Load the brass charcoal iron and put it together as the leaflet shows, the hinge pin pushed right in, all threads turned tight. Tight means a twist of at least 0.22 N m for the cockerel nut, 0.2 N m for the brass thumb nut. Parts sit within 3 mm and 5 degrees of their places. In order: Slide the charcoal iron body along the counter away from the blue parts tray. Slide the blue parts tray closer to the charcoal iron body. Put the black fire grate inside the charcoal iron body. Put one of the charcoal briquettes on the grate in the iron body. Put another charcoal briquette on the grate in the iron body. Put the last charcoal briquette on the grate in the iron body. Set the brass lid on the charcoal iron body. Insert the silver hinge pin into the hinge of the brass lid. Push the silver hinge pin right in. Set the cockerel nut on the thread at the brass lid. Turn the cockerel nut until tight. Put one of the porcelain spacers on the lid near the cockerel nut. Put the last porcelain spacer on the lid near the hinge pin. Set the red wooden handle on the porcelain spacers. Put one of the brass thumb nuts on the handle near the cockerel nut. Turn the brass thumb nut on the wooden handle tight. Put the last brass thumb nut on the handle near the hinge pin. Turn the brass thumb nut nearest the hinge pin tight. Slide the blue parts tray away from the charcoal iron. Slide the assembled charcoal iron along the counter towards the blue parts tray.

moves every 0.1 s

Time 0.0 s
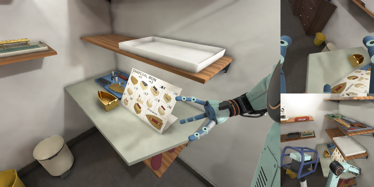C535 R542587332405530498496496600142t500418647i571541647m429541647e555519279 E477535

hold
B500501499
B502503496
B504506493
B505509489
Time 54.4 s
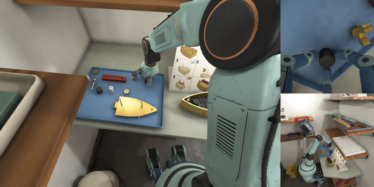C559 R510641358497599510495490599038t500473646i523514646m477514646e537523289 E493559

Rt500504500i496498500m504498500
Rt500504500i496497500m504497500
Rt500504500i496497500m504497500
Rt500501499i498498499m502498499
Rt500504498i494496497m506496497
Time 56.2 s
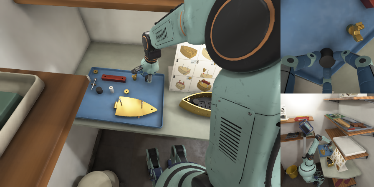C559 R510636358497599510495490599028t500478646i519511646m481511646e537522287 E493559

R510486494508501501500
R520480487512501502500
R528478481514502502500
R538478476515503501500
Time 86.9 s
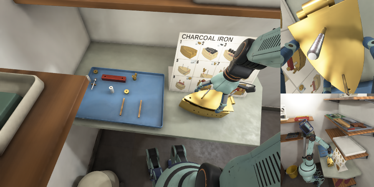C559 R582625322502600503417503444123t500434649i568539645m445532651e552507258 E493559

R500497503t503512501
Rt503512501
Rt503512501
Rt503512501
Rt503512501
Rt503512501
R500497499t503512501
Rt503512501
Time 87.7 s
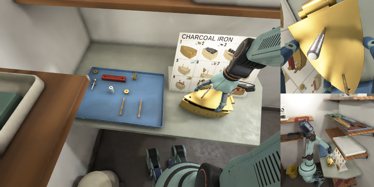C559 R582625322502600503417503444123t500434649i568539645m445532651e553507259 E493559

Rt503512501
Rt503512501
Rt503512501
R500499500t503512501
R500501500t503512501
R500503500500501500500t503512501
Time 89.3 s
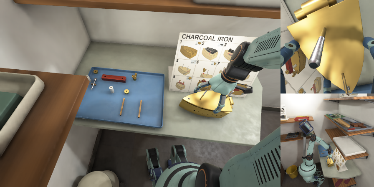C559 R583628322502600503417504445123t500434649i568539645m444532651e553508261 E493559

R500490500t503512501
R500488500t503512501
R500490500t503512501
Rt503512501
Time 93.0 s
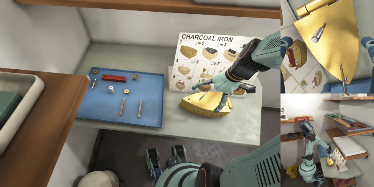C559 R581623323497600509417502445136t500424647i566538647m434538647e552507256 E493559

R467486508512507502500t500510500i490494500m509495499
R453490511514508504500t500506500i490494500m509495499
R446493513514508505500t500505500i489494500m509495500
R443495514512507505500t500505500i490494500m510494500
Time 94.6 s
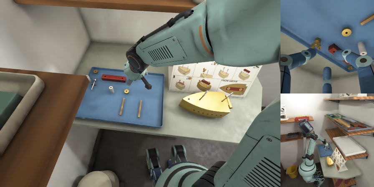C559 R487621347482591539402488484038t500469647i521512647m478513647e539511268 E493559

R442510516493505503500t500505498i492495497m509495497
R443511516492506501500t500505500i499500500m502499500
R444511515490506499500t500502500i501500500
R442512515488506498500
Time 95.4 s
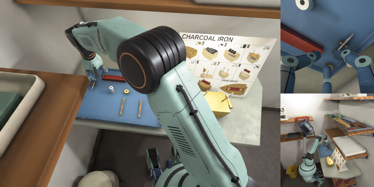C559 R439632359495599509400494507028t500478647i519511646m481511647e502547295 E493559

R476512508492505496500
R487508505495503498500
R495503502
R499501501500500500500
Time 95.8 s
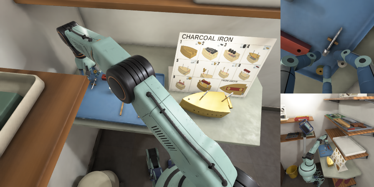C559 R432636361500600500401500512028t500478647i519511646m481511647e493566300 E493559

hold
hold
hold
hold
R499505503
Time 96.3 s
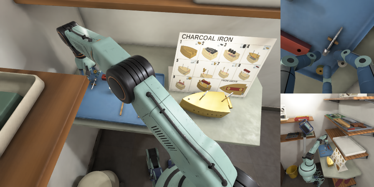C559 R432636361500600500401500512028t500478647i519511646m481511647e493566300 E493559

R499512505
R499516503
R499516501
R500516500
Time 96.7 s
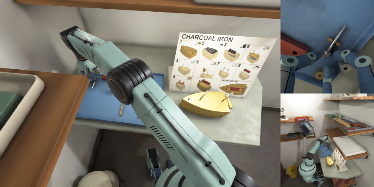C559 R431642363500600500401500512028t500478647i519511646m481511647e492570301 E493559

R500514500
R500508500
hold
hold
hold
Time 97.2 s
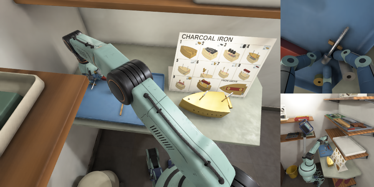C559 R431646363500600500401500512028t500478647i519511646m481511647e492571302 E493559

Rt500499500
Rt500502499i497499499m503498499
R500501500t500506498i493496497m507496497
hold
R501500500m506497498
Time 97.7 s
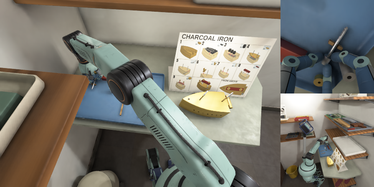C559 R431646363500600500401500512018t500482645i515509645m486508645e492571302 E493559

Rm502499499
Ri498499500
hold
hold
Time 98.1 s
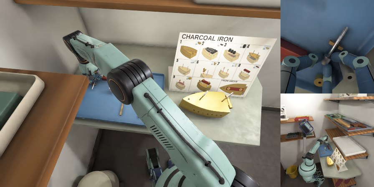C559 R432646363500600500401500512018t500482645i515509645m487508645e492570302 E493559

Ri497498499
Rm502498500
hold
Rt500503499m503498499
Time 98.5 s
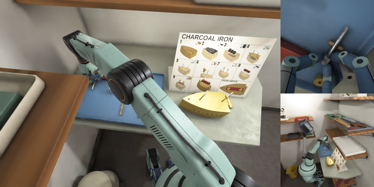C559 R432646363500600500401500512017t500482645i514508645m487507645e492570302 E493559

hold
Ri497497498
R500499500t500502500i499498500m501499500
R500497500
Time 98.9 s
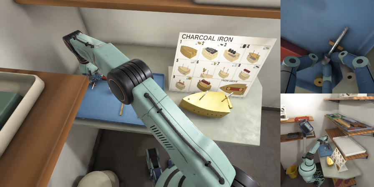C559 R432646363500600500401500512017t500482646i515508645m487508645e492570302 E493559

R500494500i499499499
R500491500t500503499i497498498m502499499
R500489500m503499499
R500488500i498498499
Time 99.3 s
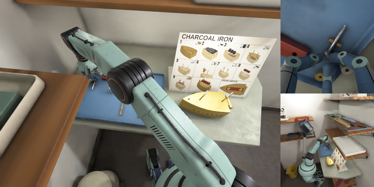C559 R432642363500600500401500512014t500484645i513507644m488507645e493569301 E493559

R500490500i499500501m501500500
Rt500501502i500501503m499500502
hold
Rt500501500i499500500m502499500
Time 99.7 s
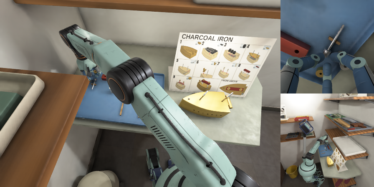C559 R432640363500600500401500512012t500486646i512507646m489507646e493568301 E493559

Rt500501500i500499500m499500500
Rt500492500i507504500m493504500
hold
hold
hold
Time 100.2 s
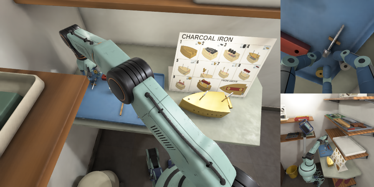C559 R432640363500600500401500512026t500478647i518511647m482510646e493568301 E493559

hold
hold
R500503500
R499508500500498500500
R499512500
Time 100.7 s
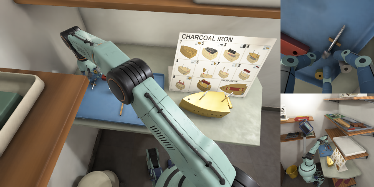C559 R431642363500600500401500510029t500478647i520511647m481511646e492569301 E493559

R499514500500499500500
R500510500
R500504500
R500501500
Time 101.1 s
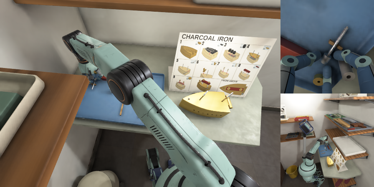C559 R431646362500600500401500510029t500478647i520511647m481511646e492570302 E493559

hold
hold
hold
Rt500502499i497498499m503499499
R501500500t500506498i493496497m507496497
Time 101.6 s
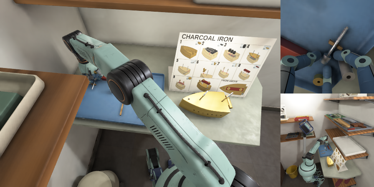C559 R431646362500600500401500510027t500479646i519511646m482510646e492570302 E493559

Ri493496497
hold
R500500499m502499500
Rt500501500i499499500m500500501
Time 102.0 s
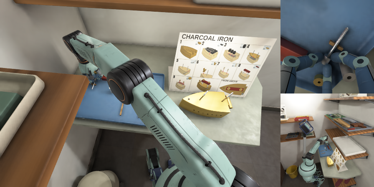C559 R432646362500600500401500510017t500482645i514509645m486508644e492570301 E493559

Rm501500500
R501500500m501499500
Rt500502499i498498499m502499499
Rm502498499
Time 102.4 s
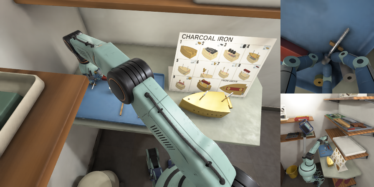C559 R432646362500600500401500510017t500483645i514509645m486508645e493569301 E493559

hold
Ri497498499
Rt500502500m503499499
hold
hold
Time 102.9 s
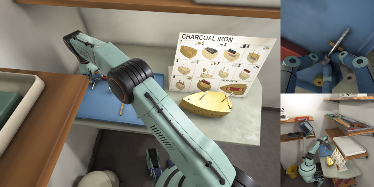C559 R432646362500600500401500510017t500483646i514509645m487508645e493569301 E493559

R500499500t500503499i497497499m503498499
R500498500
R500497500t500504499m504498499
R500497500i496497498
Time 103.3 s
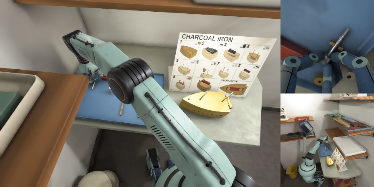C559 R432645362500600500401500510016t500483646i514508645m487508645e493569301 E493559

R500496500t500504498m504498498
R500494500i496496498
R500493500m503497498
R500492500
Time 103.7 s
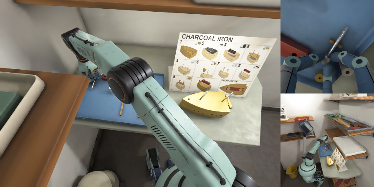C559 R432643362500600500401500510016t500483646i514508645m488508645e493568301 E493559

R500492500
R500492500
R500495500
hold
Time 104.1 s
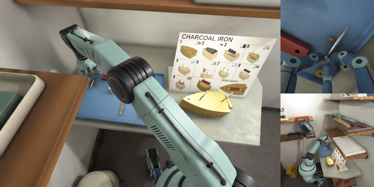C559 R432640362500600500401500510016t500483646i514508645m488507645e493568301 E493559

hold
R503496500501503501500
R508492499503507502500
R514488497505511503500
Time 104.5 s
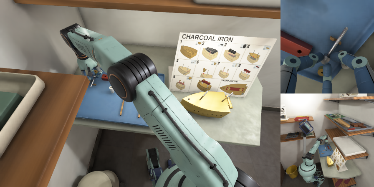C559 R433638362499600503401498515016t500483646i514508645m488507645e495562300 E493559

R520485496506515504500
R529481495507519506500
R536480493508521508500
R543479492508523509500
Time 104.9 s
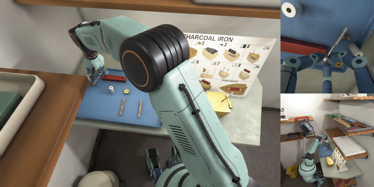C559 R445631360492599515409486540016t500483646i514508645m488507645e508539293 E493559

R548478491507524509500
R549479490505523509500
R549481490504523510500
R549483491503522510500
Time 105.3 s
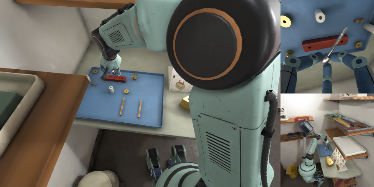C559 R466621357485595529433469567016t500483646i514508645m488507645e526521281 E493559

R550483490502521509500
R550483490501520509500
R549484490500520509500
R549485490498520508500
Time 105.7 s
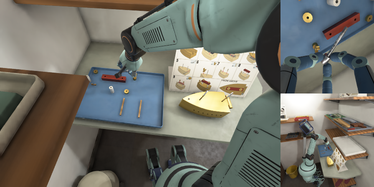C559 R485614353481591536458459581016t500483646i514508645m488507645e541511268 E493559

R549485489497520508500
R550485488496520508500
R550486488495519507500
R550488488493519507500
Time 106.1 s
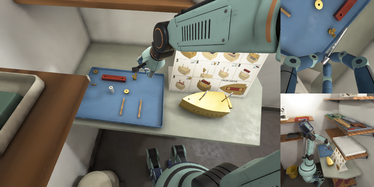C559 R510607348480591538494461592016t500483646i514508645m488507645e549506254 E493559

R549489487492519506500
R550490486491520506500i496497498m502497499
R550490484490520506500
R549493483488520505500
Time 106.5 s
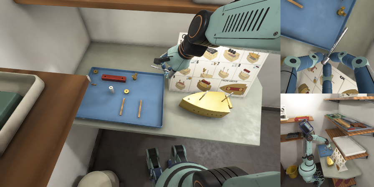C559 R532602341481593532526474593016t500483646i514508645m487507645e551505244 E493559

R549495481487520505500
R549497479487520504500
R549499477486520504500
R547501475486520503500
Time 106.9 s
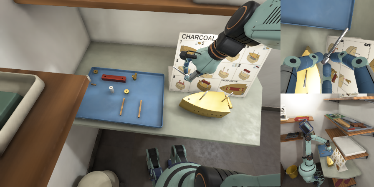C559 R553601331481596519555494583016t500483646i514508645m487507645e548504242 E493559

R546504474486520502500
R544508472486521501500
R543511471487521501500
R541513470488520500500
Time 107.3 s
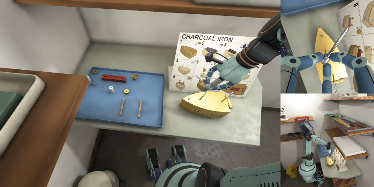C559 R572604318481598507578511561016t500483646i514508645m487507645e546505245 E493559

R539515468489520498500
R538519467491521496500
R536522467493520495500
R534525467495521494500
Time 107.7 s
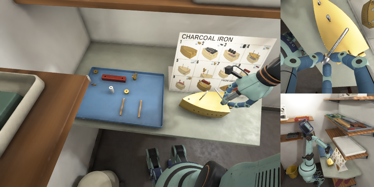C559 R589612304485599500594514532016t500483646i514508645m487507645e547505249 E493559

R532528468496521493500
R527528472497519493500
R522527477498517493500
R516523483499513494500
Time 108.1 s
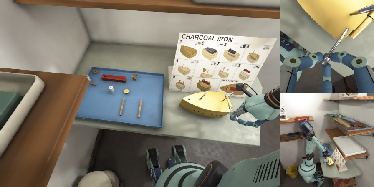C559 R600624292494600499600506503016t500483646i514508645m487507645e550506252 E493559

R511519488499510495500
R507513493499507496500
R503508496499504498500m504497498
R501504498
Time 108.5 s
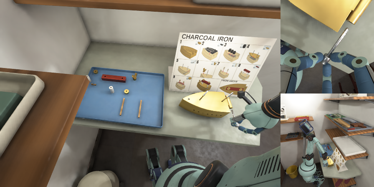C559 R604629288499600499600501492016t500483646i514508645m487507645e553506255 E493559

R501501500500500499500
hold
hold
R500499503500498500500
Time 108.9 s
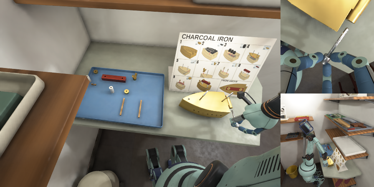C559 R604630288500600499600500491016t500483646i514508645m487507645e553506255 E493559

R500499506499497500500
R500499505
R500499502500499500500
hold
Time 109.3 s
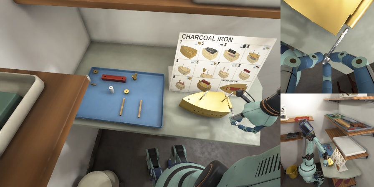C559 R604630290500600498600500494016t500483646i514508645m487507645e553506255 E493559

hold
R500501502501500500500
R500501503502500500500
R500501504
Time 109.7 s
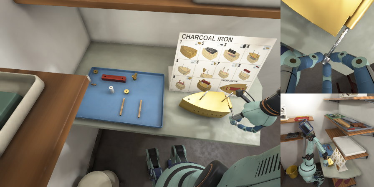C559 R604630290500600499600500494016t500483646i514508645m487507645e553506255 E493559

R500500504i497496498
hold
hold
hold
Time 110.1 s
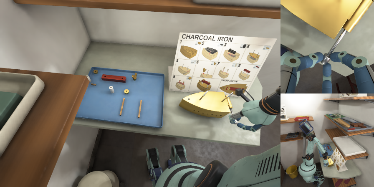C559 R604630291500600500600500494016t500482646i514507645m487507645e553507256 E493559

R500500504
R500500508
R500500510
R501500510
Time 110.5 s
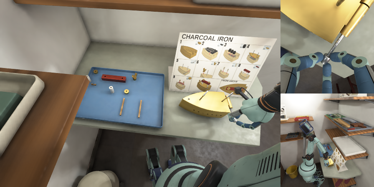C559 R604630294500600499600500494016t500482646i514507645m487507645e554507257 E493559

R501500509
R501500509
R501499509
R501499509
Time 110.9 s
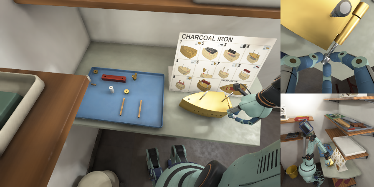C559 R605630298500600499600500494016t500482646i514507645m487507645e556507259 E493559

R500500505
hold
hold
Rt500503499i498497499m502498499
Rt500501500i499499500m501499500
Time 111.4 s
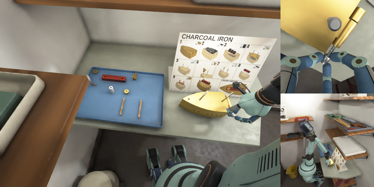C559 R605630300500600500600500494016t500482646i514507645m487507645e556508259 E493559

Rt500499500i501501500m499501500
Rt500498500i502501500m498501500
hold
Rt500500499
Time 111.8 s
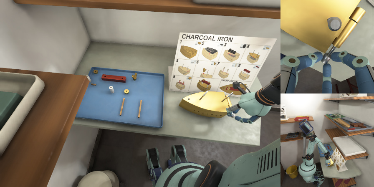C559 R605630300500600500600500494020t500481646i515508646m486508645e556507259 E493559

R500500499t500499500i502501500m497502500
R500500493i502502501m497502501
R500500486m497502501
R505501486t500499501
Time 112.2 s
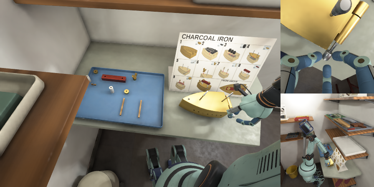C559 R605630297500600500600500494023t500480646i517510646m483509646e555507258 E493559

R511501492
R511500501
R507500508
R503500512
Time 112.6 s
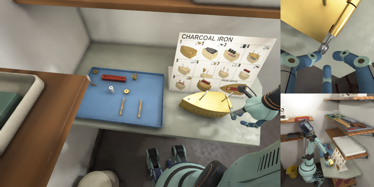C559 R609630296500600500600500494025t500479647i518510647m482510646e557508259 E493559

R501500512
R501500510
R501500508
R501500508
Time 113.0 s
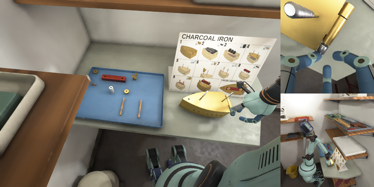C559 R609630300500600499600500494025t500479647i518510647m482510646e559508261 E493559

R500500507
hold
hold
R501493495501499500500t500493500i505503500m495503500
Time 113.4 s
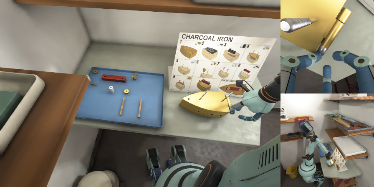C559 R609630302500600499600500495025t500480646i518510647m482510646e560509262 E493559

R500486489503498501500t500490500i507504500m494504500
R491486488508491503500
R481489492514484505500t500497500
R473490498518479506500
